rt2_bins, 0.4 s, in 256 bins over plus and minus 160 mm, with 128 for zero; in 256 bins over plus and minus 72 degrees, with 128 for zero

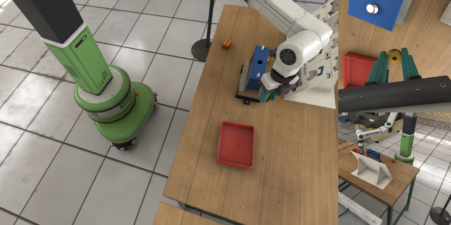R 898 -25 937, 0 1 -100, 77 63 1, 28. Base. Camera 796 -507 1561, -27 40 -87, 90 43 -8

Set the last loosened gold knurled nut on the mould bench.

0 135 121 66 129 128 81 255 128 128 128
